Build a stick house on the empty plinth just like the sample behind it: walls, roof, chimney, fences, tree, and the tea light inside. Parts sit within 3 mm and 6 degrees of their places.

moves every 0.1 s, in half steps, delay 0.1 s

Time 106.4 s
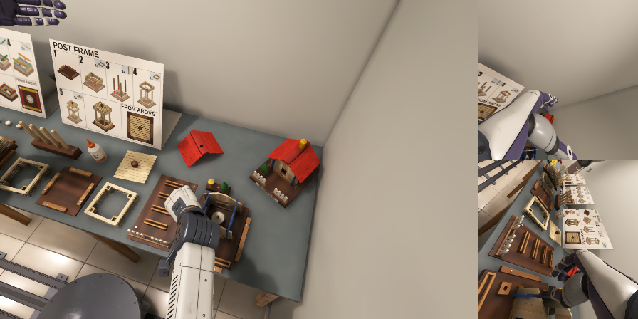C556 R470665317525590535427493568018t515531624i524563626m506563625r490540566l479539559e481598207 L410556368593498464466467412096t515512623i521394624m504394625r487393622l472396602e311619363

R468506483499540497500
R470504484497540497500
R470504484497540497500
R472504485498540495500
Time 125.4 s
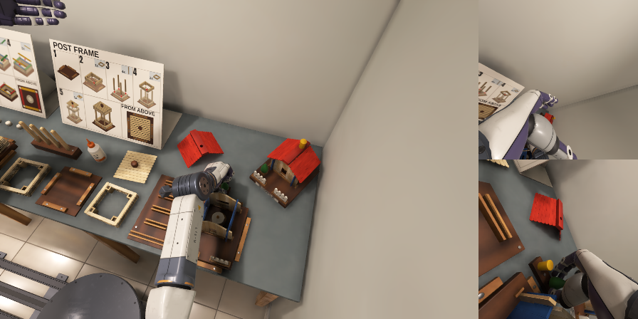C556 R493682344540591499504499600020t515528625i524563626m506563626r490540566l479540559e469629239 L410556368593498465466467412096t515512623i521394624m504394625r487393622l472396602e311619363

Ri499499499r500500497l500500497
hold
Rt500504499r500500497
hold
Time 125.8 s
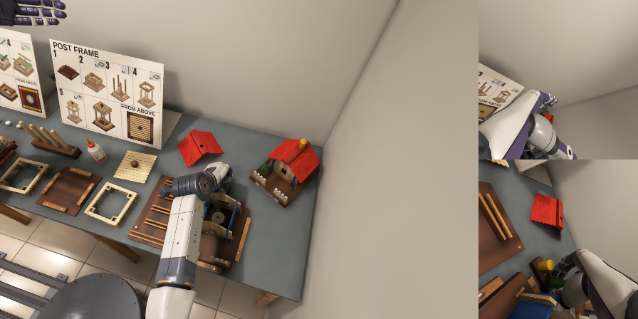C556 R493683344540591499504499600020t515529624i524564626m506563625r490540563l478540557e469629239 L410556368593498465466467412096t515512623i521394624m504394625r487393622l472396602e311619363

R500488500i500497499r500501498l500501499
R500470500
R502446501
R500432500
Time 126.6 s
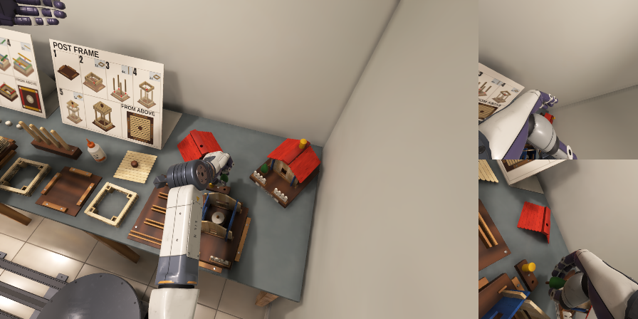C556 R493667344541591499504499600020t515528624i524563625m506563625r490541561l478541555e473624238 L410556368593498465466467412096t515512623i521394624m504394625r487393622l472396602e311619363

R488438479500486500500
R482460463498474499500
R475482449497466501500
R473496444499462502500
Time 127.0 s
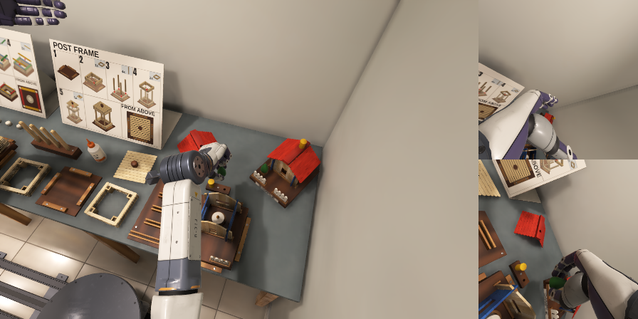C556 R491654339541591503492500600020t515528624i524563625m506563625r490541561l478541555e477617231 L410556369593498464466467412096t515512623i521394624m504394625r487393622l472396602e311619363

R472504441499460502500
R471508440500460500500
R470508442500460500500
R470508442499460502500
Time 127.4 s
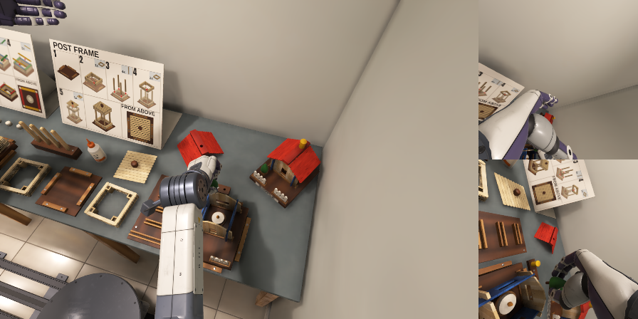C556 R485655328539591514467500594020t515528624i524563625m506563625r490541561l478541555e479610217 L410556368593498464466467412096t515512623i521394624m504394625r487393622l472396602e311619363

R471506443499460502500
R472506441499458502500
R472508441499460502500
R474508442499460502500
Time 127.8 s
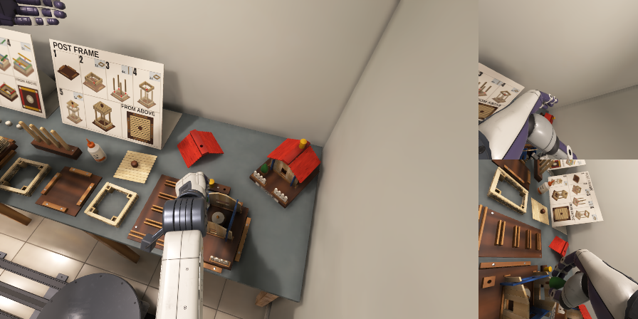C556 R479656318533591523442500582020t515528624i524563625m506563625r490541561l478541555e480600206 L410556368593498464466467412096t515512623i521394624m504394625r487393622l472396602e311619363

R472510441500460500500
R473510444500460500500
R475522449500464500500
R480538458499470502500
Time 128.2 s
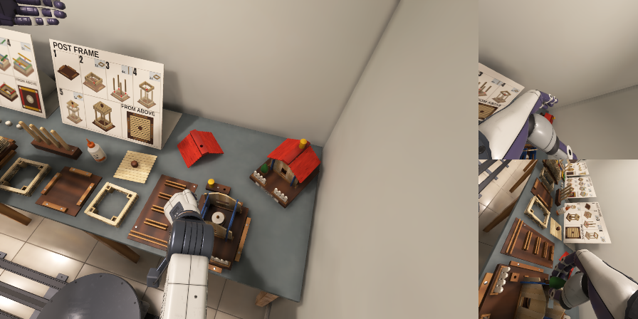C556 R474658307526591531423500564020t515528624i524563625m506563625r490541561l478541555e480592199 L410556368593498464466467412096t515512623i521394624m504394625r487393622l472396602e311619363

R486558469499478502500
R492570483
R498570495
R500554500
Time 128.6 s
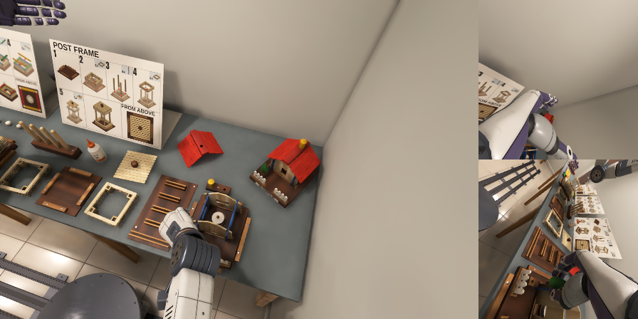C556 R471667302522592534416500554020t515528624i524563625m506563625r490541561l478541555e479594198 L410556368593498465466467412096t515512623i521394624m504394625r487393622l472396602e311619363

R500536500
R500518500
R500508500
Re503494503
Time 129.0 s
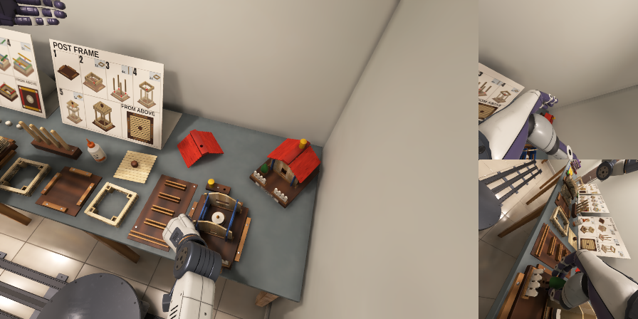C556 R471675302522592534416500554020t515528624i524563625m506563625r490541561l478541555e478599200 L410556368593498465466467412096t515512623i521394624m504394625r487393622l472396602e311619363

hold
hold
hold
hold
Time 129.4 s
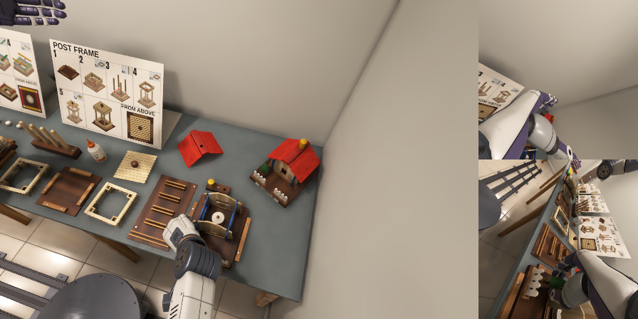C556 R471675302522592534416500554020t515528624i524563625m506563625r490541561l478541555e479599200 L410556368593498465466467412096t515512623i521394624m504394625r487393622l472396602e311619363

R500498500496498500500
R498498499491498500500
hold
R500504500
R500508500
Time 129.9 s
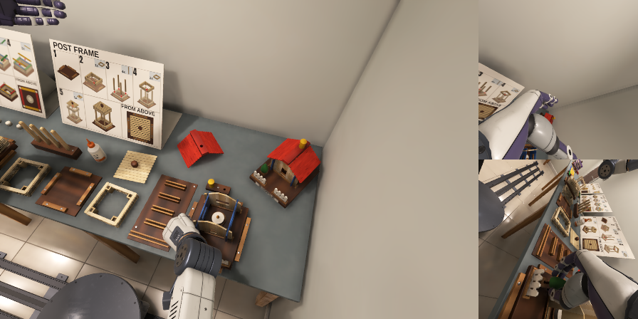C556 R471675301521593531415502553020t515528624i524563625m506563625r490541561l478541555e479599201 L410556368593498465466467412096t515512623i521394624m504394625r487393622l472396602e311619363

R500510500
R500508500
R500506500t500505499m500499500
R500504500
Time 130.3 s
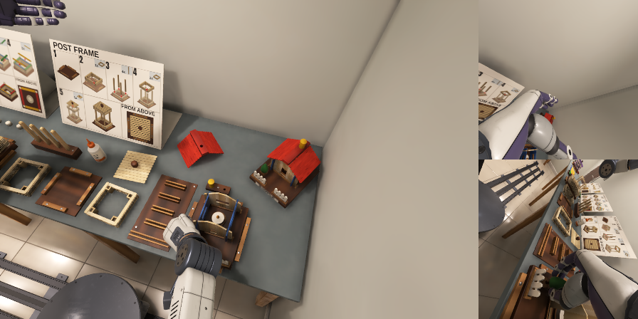C556 R471677302521593531415502553020t515529624i524563625m506563625r490541561l478541555e479600201 L410556368593498465466467412096t515512623i521394624m504394625r487393622l472396602e311619363

hold
hold
hold
hold
R500496500
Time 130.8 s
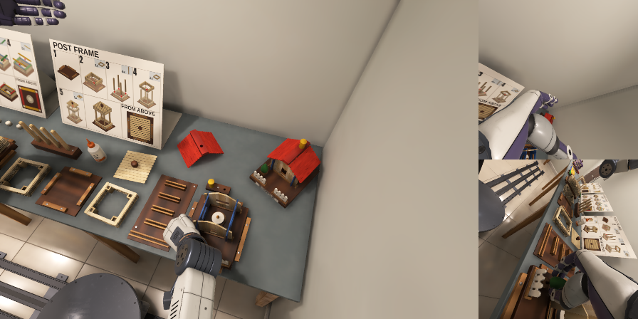C556 R471677302521593531415502553020t514529624i524563625m506564626r490541561l478541555e479600201 L410556368593498465466467412096t515512623i521394624m504394625r487393622l472396602e311619363

R500490500
R500488500
hold
hold
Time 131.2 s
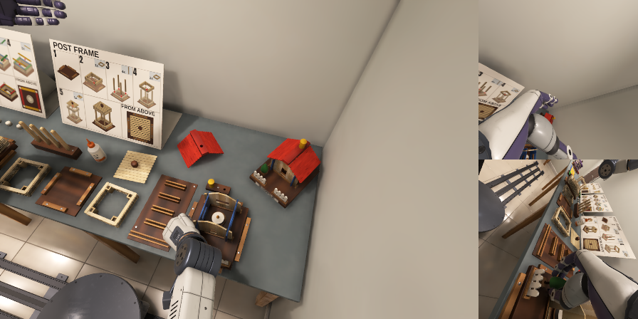C556 R471675301521593530415502553020t514529624i524563625m506564626r490541561l478541555e479599201 L410556368593498465466467412096t515512623i521394624m504394625r487393622l472396602e311619363

hold
Rt502505499m500498499
hold
hold
R500500500499500502500
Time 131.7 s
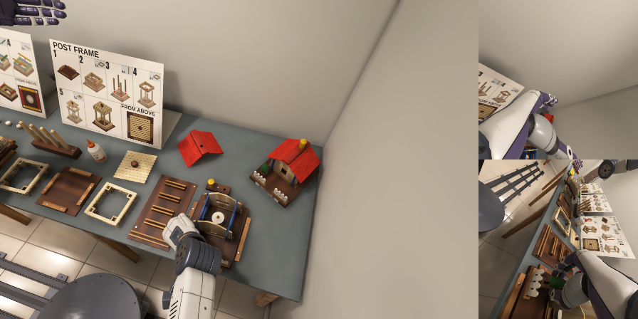C556 R471675302521593530415502553020t515529624i524563625m506564625r490541561l478541555e479599201 L410556368593498465466467412096t515512623i521394624m504394625r487393622l472396602e311619363

R500500500498502504500
R502502501
R500506500
R500508500
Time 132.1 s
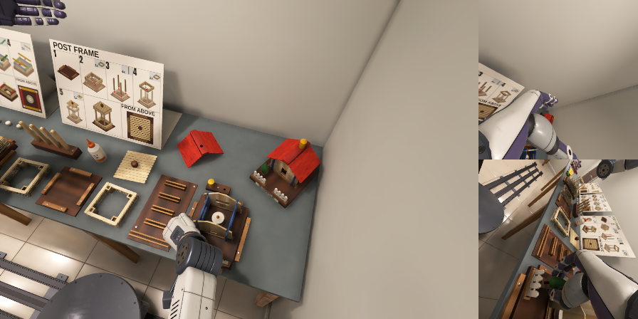C556 R471675302520593530416501554020t515529624i524563625m506563625r490541561l478541555e479600201 L410556368593498465466467412096t515512623i521394624m504394625r487393622l472396602e311619363

R500510500
R500508500
R500508500
hold
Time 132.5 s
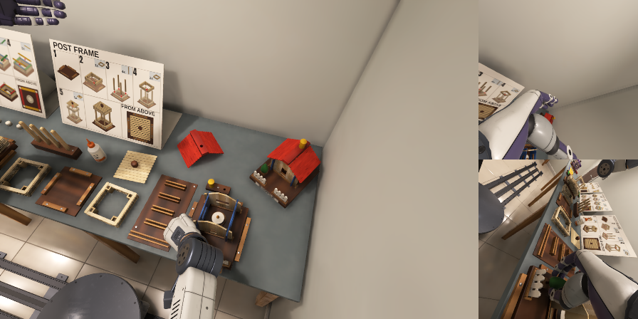C556 R471677302520593530416501554020t515529624i524563625m506563625r490541561l478541555e478601202 L410556368593498465466467412096t515512623i521394624m504394625r487393622l472396602e311619363

hold
hold
hold
hold
R500504500496498500500
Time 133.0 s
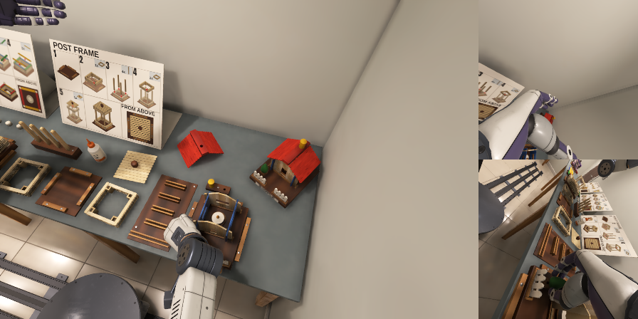C556 R471677302520593530416501554020t515529624i524563625m506563625r490541561l478541555e478601202 L410556368593498465466467412096t515512623i521394624m504394625r487393622l472396602e311619363

R500508500492498498500
R500510500
R500510500
R501508498
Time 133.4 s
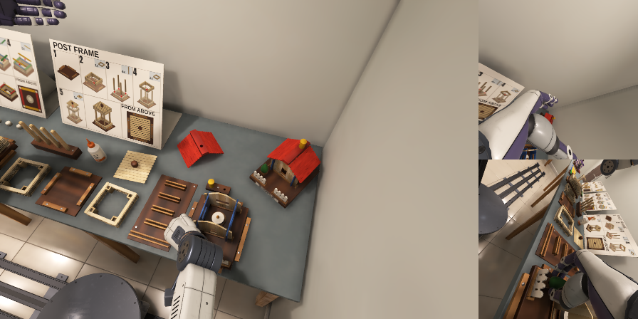C556 R471679302521594527415503553020t515529624i524563625m506563625r490541561l478541555e478602203 L410556369593498465466467412096t515512623i521394624m504394625r487393622l472396602e311619363

hold
hold
hold
hold
R500500500496500500500
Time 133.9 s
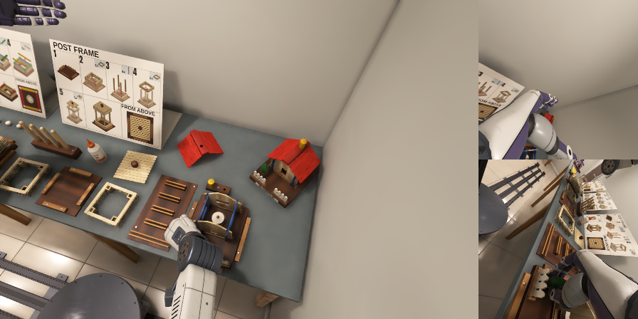C556 R471680301521594527415503553020t515529624i524563625m506563625r490541561l478541555e478603203 L410556368593498465466467412096t515512623i521394624m504394625r487393622l472396602e311619363

R501500503493500501500t499505499
R501500503493500501500
Rt500504499i499498500
Rt501501500i500499500m500499500
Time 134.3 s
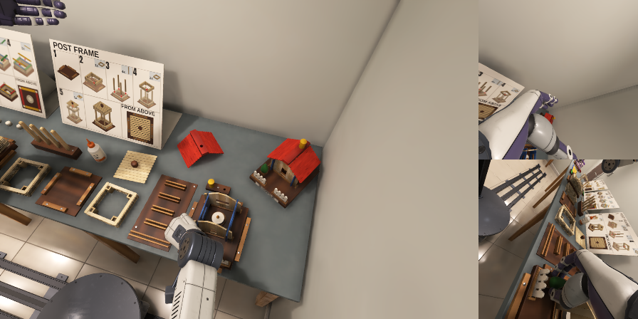C556 R471680302520595523415505553020t515529624i524563625m506564625r490541561l478541555e479603205 L410556368593498465466467412096t515512623i521394624m504394625r487393622l472396602e311619363

Rt501499500i500501500m500501500
Rt500496500i500503500m500503500
Rt500495500i500505500m500505500
Rt500495500i500506500m500506500r500500502l500500501
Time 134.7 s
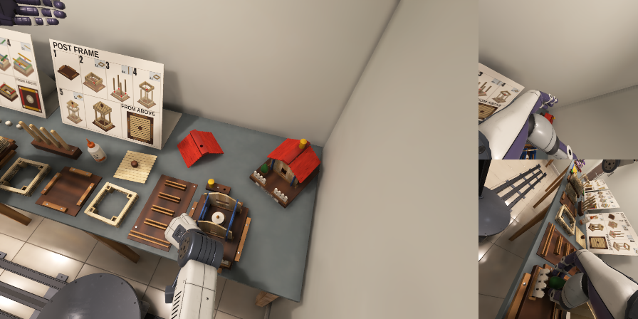C556 R471680301520595523415505553024t515527624i524565625m506566625r490541561l478541555e479603205 L410556368593498465466467412096t515512623i521394624m504394625r487393622l472396602e311619363

Rt500498500i500504500m500504500r500499503l500500502
hold
R500496500r500500502l500500502
R500478500502500501500r500500502
